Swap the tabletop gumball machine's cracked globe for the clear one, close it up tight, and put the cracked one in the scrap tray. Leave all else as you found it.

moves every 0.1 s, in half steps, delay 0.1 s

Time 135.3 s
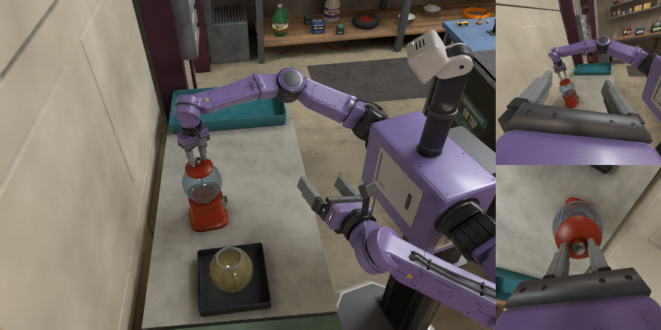C543 R439735503500600500430500429036e518682532 L527668409461507592586538534094e623683326

hold
hold
R500500500500500500464
hold
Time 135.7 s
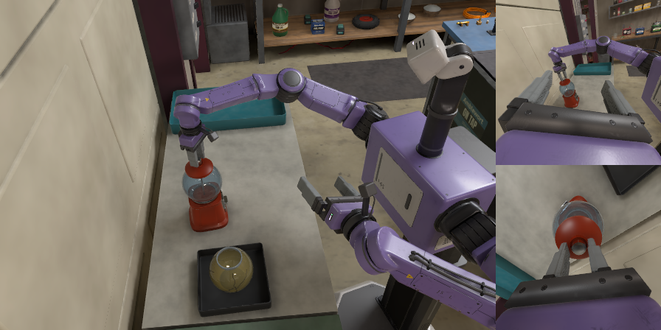C543 R439735503500600500462500407036e518682532 L527668409461507592586538534094e623683326

hold
hold
R501498501500500500500
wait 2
R501500501500546500500
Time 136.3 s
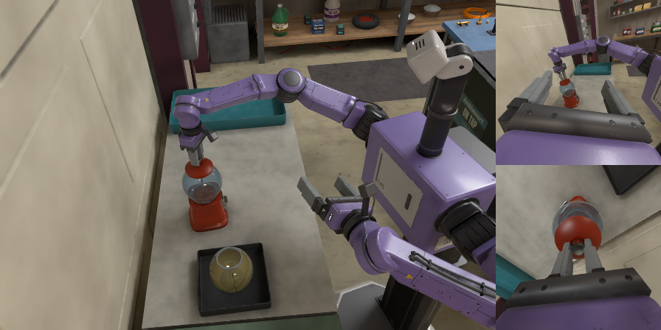C543 R439735503500600500462500407025e518682532 L526668409461507592586538534094e623683326

R501500501500592500500
R501500501500626500500
R501500501500632500500
R501500501500634500500
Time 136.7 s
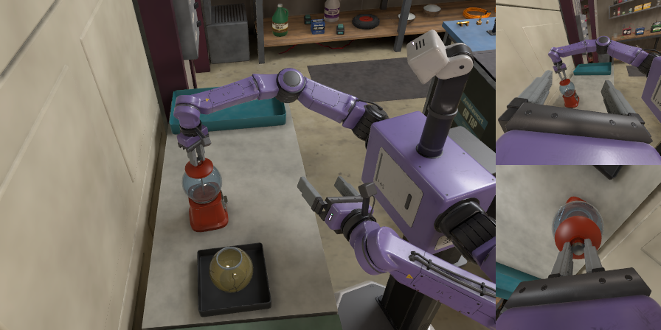C543 R439735503500600500426500433025e518682532 L527668409461507592586538534094e623683326

R501500501499634499500
R501500501499632499500
R500500500499632499500
R500500500499632499500
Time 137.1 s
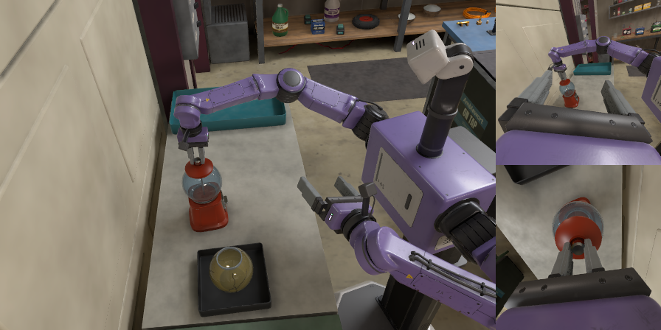C543 R439735503499600500401500510025e518683532 L527668409461507592586538534094e623683326

R500500500499634499500
R499500501499634499500
R499500501499634499500
R499500501499634499500
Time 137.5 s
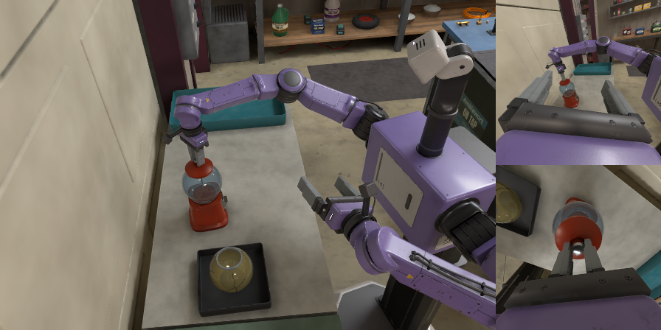C543 R439735503499600500441499581025e518683532 L527668409461507592586538534094e623683326

R499500501499634499500
R499500501497632500500
R499500501497632500500
R499500501499634501500
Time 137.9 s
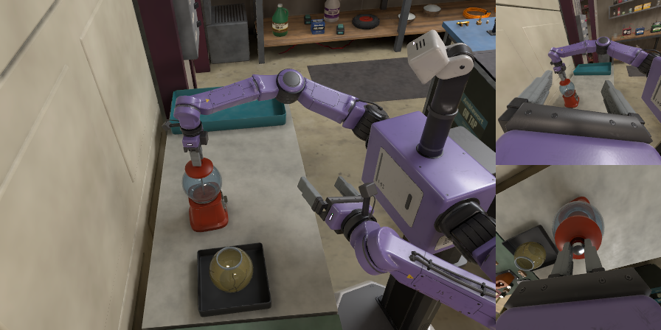C543 R439735503500600501520499598025e518683532 L527668409461507592586538534094e623683326

R500500503499634501500
R500500503499634501500
R500500503499632501500
R500500503499632501500
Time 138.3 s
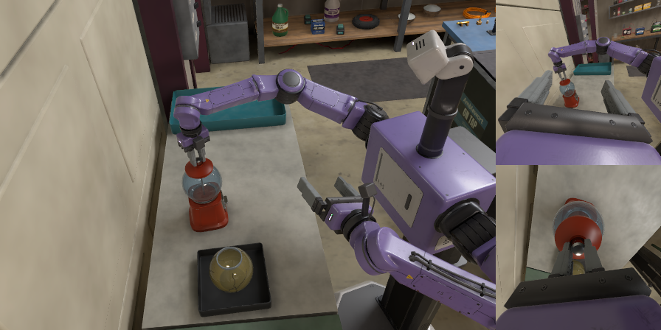C543 R439735502500600501586500551025e518684532 L526668409461507592586538534094e623683326

R500500503499634501500
R500500503499634501500
R500500503499634501500
R500500503500632500500
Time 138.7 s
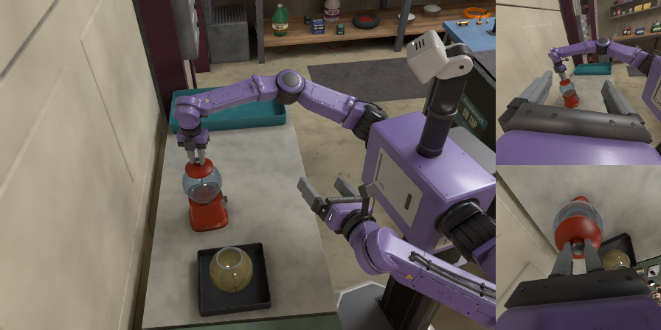C543 R439735502500600500595500470025e518684532 L526668409461507592586538534094e623683326

R500500503500632500500
R500500503500634500500
R501500504500626500500e503496500
R503500503500588500500
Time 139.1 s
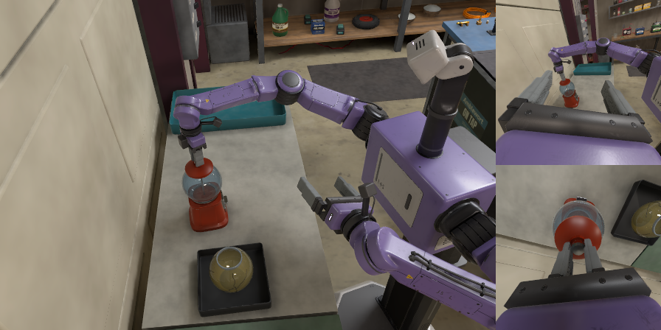C543 R439735502500600500542500409025e517685533 L526668409461507592586538534094e623683326

hold
hold
hold
hold
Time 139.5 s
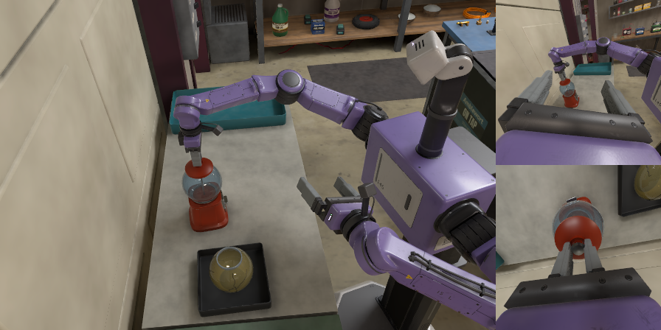C543 R439735503500600500505500400025e518684533 L526668409461507592586538534094e623683326

R501500501500500500511
hold
hold
hold
R500500500500492500500
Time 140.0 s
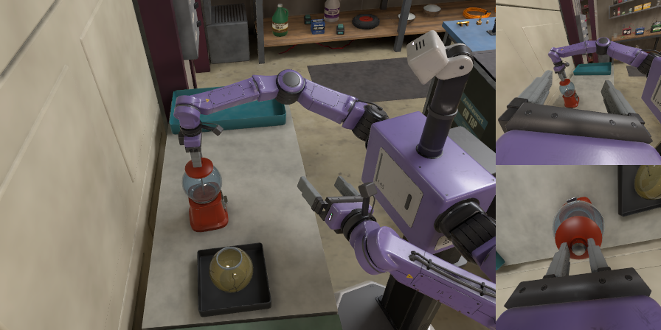C543 R439735503500600500504500400036e518684533 L527668410461507592586538534094e623683326

R500500500500452500500
R500498500500408500500
R501498501500378500500
R500498500500370500500
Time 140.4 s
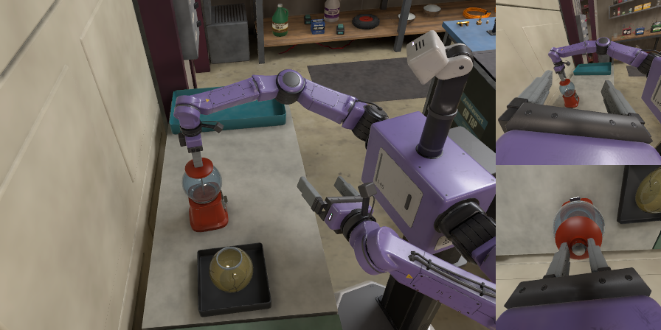C543 R439735503500600500529500404036e518684533 L526668409461507592586538534094e623683326

R500500500500368500500
R501500499500366500500
R500500500501366501500
R500500500501366501500
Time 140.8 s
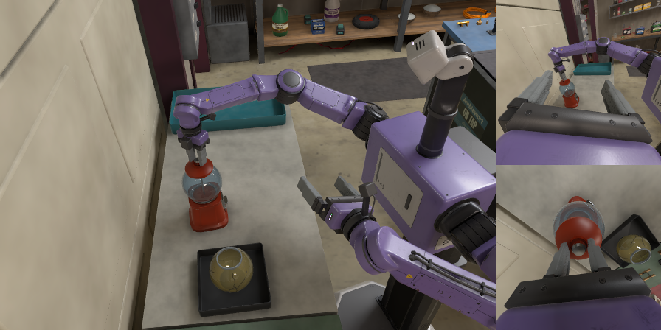C543 R439735503500600500590500457036e518684532 L527668409461507592586538534094e623683326

R500500500501368501500
R500500500500368500500
R500500500500368500500
R500500500500366500500
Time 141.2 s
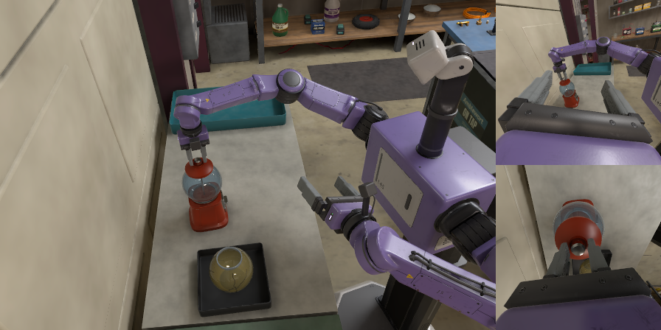C543 R439735503500600500593500538036e518683532 L527668409461507592586538534094e623683326

R500500500500366500500
R500498500500366500500
R500498500500368500500
R500500500499368501500
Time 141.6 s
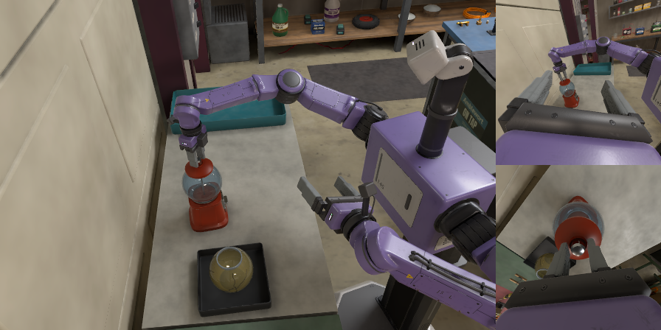C543 R439735503500600500534500594036e518683532 L527668409461507592586538534094e623683326

R500500500499366501500
R500500500501366501500
R501500501501366501500
R500500500501368501500
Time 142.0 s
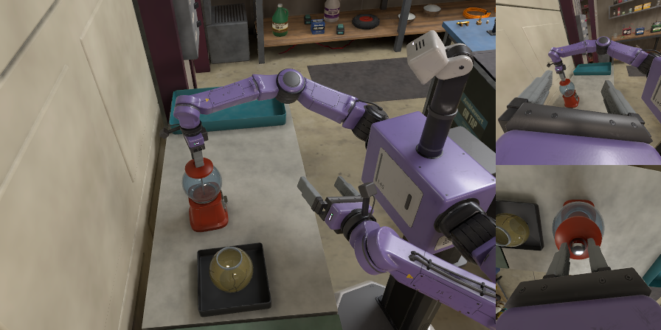C543 R439735503500600500453500588036e518683532 L527668409461507592586538534094e623683326

R500500500500368500500
R500498500500368500500
R501500501500366500500
R501500501500366500500
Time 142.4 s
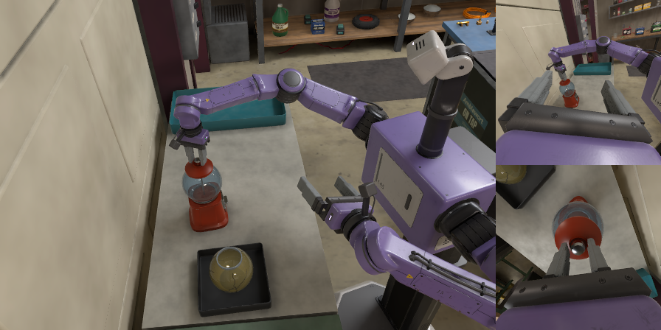C543 R439735503500600500403500525036e518683532 L527668409461507592586538534094e623683326

R500500500500366500500
R500500500500368500500
R500500500500368500500
R500500500500376500500
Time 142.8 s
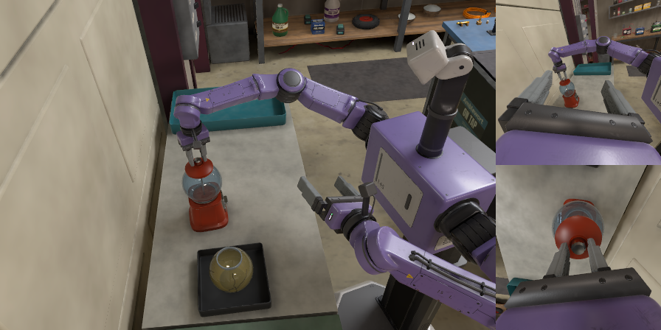C543 R439735503500600500417500444036e518683532 L527668410461507592586538534094e623683326

R500498500500414500500
R501500499500456500500
hold
R500500500501498501464
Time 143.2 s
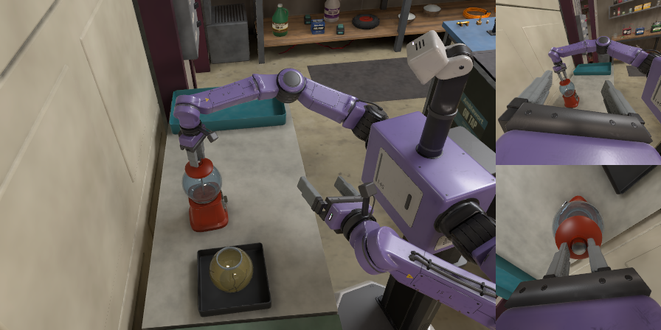C543 R439735503500600500461500408036e518683532 L527668409461507592586538534094e623683326

hold
hold
hold
hold
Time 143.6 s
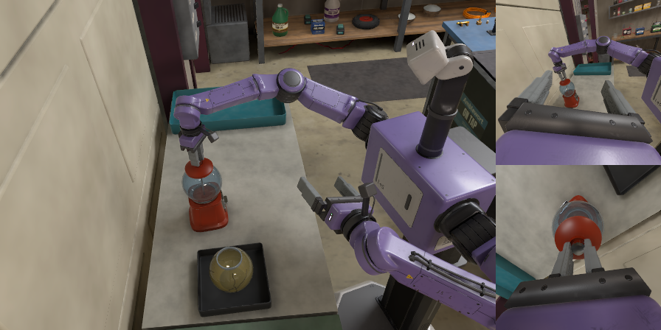C543 R439735503499600500462500407024e518682532 L527668409461507592586538534094e623683326

hold
R501500501500548500500
R501500501499594499500
R501500501499626499500
R501500501499632499500
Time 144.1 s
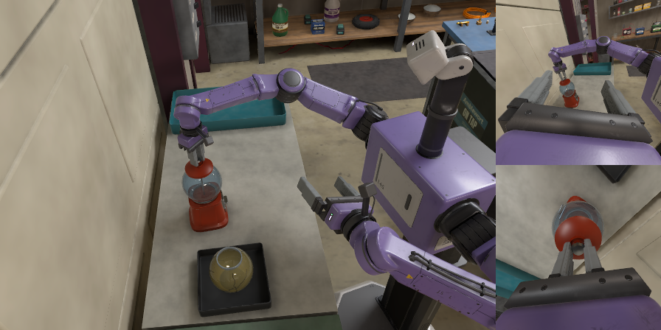C543 R439735503500600500433500426024e518682532 L526668409461507592586538534094e623683326

R501500501500632500500
R501500501500634500500
R501500501499632499500
R501500501499634499500
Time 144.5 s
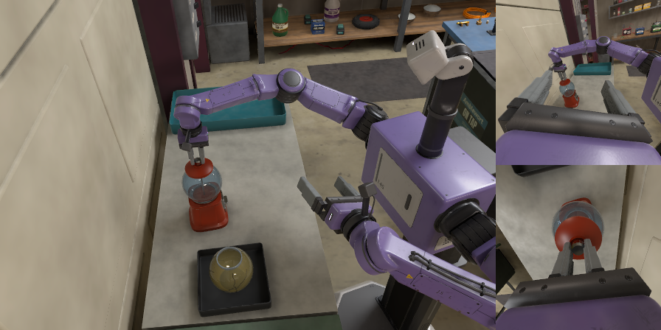C543 R439735503500600500400500500024e518683532 L526668409461507592586538534094e623683326

R501500501499634499500
R501502501499634499500
R499502501499632499500
R499502501499632499500
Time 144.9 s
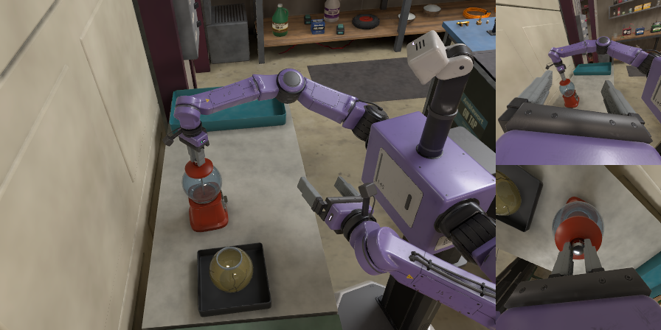C543 R439735503500600500433499574024e518683532 L527668409461507592586538534094e623683326

R499502501499634499500
R499502501497634500500
R499502501499634501500
R500502503499632501500
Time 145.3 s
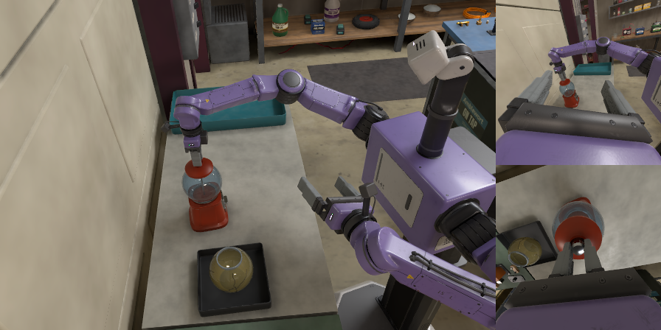C543 R439735503500600500510500599024e518683532 L527668409461507592586538534094e623683326

R500502503499632501500
R500502503499632501500
R500502503500634500500
R500502503500634500500
